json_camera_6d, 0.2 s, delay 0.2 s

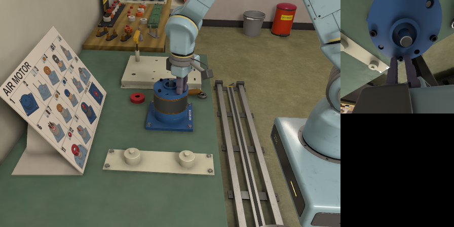R 31 -73 899, -2 81 58, 51 -49 71, 15. Base. Camera 574, 2 -81 -58
{"arm": {"position": [0.031, -0.073, 0.899], "rotation": [-0.860, -0.311, 0.404, 0.510, -0.492, 0.706], "gripper": 0.015}, "base": [0.000, 0.000, 0.000]}

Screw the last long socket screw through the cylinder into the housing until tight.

{"arm": {"position": [0.037, -0.072, 0.899], "rotation": [-0.915, 0.218, -0.339, -0.402, -0.539, 0.740], "gripper": 0.015}, "base": [0.000, 0.000, 0.000]}
